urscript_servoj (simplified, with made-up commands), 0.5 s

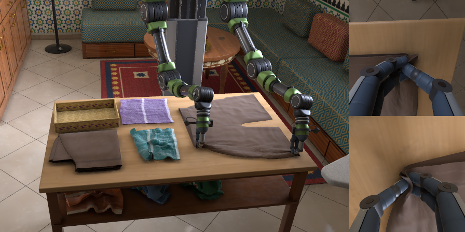R joints -16 30 80 -16 -73 -156, 684 -77 20, 0 0 -100, -99 14 0, 0, tips 0 -6 146, 12 11 147, -12 11 147. L joints 12 50 44 15 -57 156, 794 350 22, 0 0 -100, 99 -14 0, 0, tips 0 1 144, 12 -7 147, -12 -1 146. Torso joints 502. Base. Camera 2058 -515 1036, -83 19 -52, 19 98 5
right: servoj([-0.2809, 0.5178, 1.4048, -0.2792, -1.2802, -2.7271])
right: rq_move(255)
right: set_thumb([0.000, -0.006, 0.146])
right: set_index([0.012, 0.011, 0.147])
right: set_middle([-0.012, 0.011, 0.147])
left: servoj([0.2136, 0.8731, 0.7756, 0.2682, -0.9932, 2.7214])
left: rq_move(255)
left: set_thumb([0.000, 0.001, 0.144])
left: set_index([0.012, -0.007, 0.147])
left: set_middle([-0.012, -0.001, 0.146])
set_torso([0.502])
set_base([0.000, 0.000, 0.0000])

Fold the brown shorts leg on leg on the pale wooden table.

right: servoj([-0.2816, 0.5253, 1.4604, -0.2751, -1.3406, -2.7456])
right: set_thumb([0.000, 0.026, 0.125])
right: set_index([0.012, -0.014, 0.134])
right: set_middle([-0.012, -0.014, 0.134])
left: servoj([0.2169, 0.8551, 0.9405, 0.2495, -1.1355, 2.7597])
left: set_thumb([0.000, -0.025, 0.126])
left: set_index([0.012, 0.019, 0.132])
left: set_middle([-0.012, 0.020, 0.133])
set_base([0.000, 0.000, -0.0002])
